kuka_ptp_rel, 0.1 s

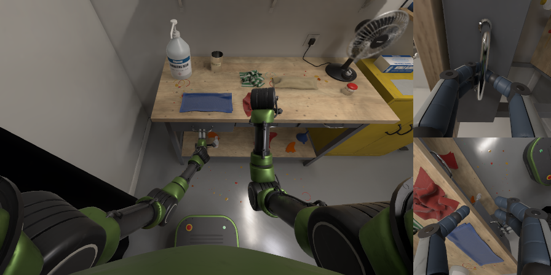R joints -4 17 118 -24 -92 -156, 587 -240 1048, 12 -6 -99, -86 49 -14, 40, tips 0 -29 145, 12 28 146, -12 28 146. L joints -27 13 56 -41 -31 56, 682 29 798, 100 0 -4, -4 0 -100, 0, tips 0 4 142, 12 1 144, -12 0 143. Torso joints 654. Base. Head 0 58. Camera 105 -1 1645, 53 0 -85, 0 -100 0

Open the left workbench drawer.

R: PTP_REL {A1 -0.01, A2 -0.02, A3 0.05, A4 -0.01, A5 -0.02, A6 -0.01}
R: GRIP(40.4)
L: PTP_REL {A1 -0.33, A2 -0.88, A3 1.21, A4 0.08, A5 -0.44, A6 0.04}
